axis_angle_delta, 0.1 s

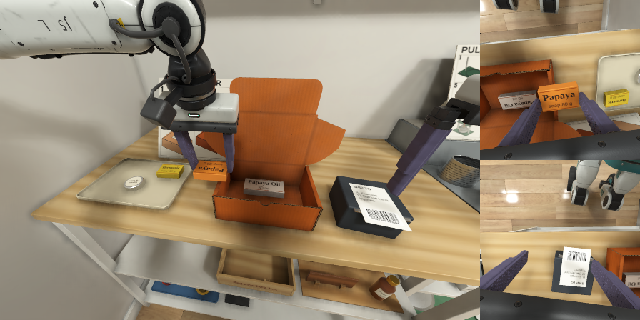R 422 -237 161, 0 0 -100, 0 100 0, 128. L 425 178 130, 26 6 -96, -20 98 1, 74. Base. Head 17 34. Camera 155 26 351, 79 24 -57, 29 -96 0

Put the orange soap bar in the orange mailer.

right position: 0.0 0.0 0.0; rotation: 0.98 -0.16 0.11 0.1
left position: 1.1 -6.0 0.1; rotation: -0.43 -0.13 -0.89 1.1; gripper: 6.4
base: 0.0 0.0 0.0
